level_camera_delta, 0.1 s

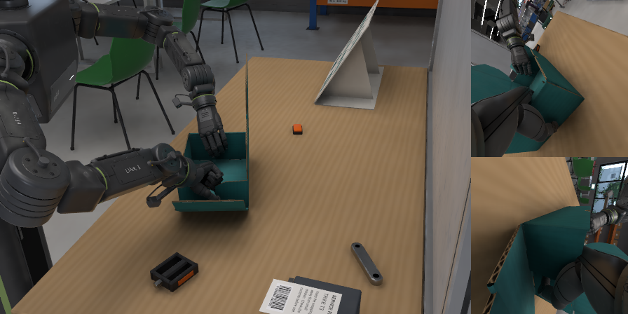R -54 633 970, 74 67 -7, -1 11 99, 0, tips 19 31 90, 16 42 92, 6 39 52, -9 36 47, -18 35 42. L -81 638 1202, 28 96 -1, -2 1 100, 6, tips 13 -33 103, 17 -50 105, 3 -52 105, -10 -54 101, -23 -54 92. Base. Camera 664, -2 48 88, 100 4 0

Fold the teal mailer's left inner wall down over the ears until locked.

R501504500500500500500t503519486i503488492m500499501r500500500l501499501 L499510499495500490494t501492497i500504499m500504499r500500500l500500500 B500500500
